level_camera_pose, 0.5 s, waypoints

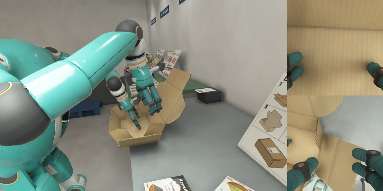R 3 192 508, 16 95 25, 42 16 -89, 48, tips 0 -33 146, 12 32 147, -12 32 147. L -67 375 775, 37 92 10, 15 4 -99, 92, tips 0 55 146, 12 -54 147, -12 -54 147. Base. Camera 1197, -3 29 96, 100 9 0
R501548377516595525542516411048t500500500i500500500m500500500 L483594444537592510515504401092t500500500i500500500m500500500 B500500500

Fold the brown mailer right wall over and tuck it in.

R497552395523596513526507404048 L483596444536593509515504401091t500501500m500502500
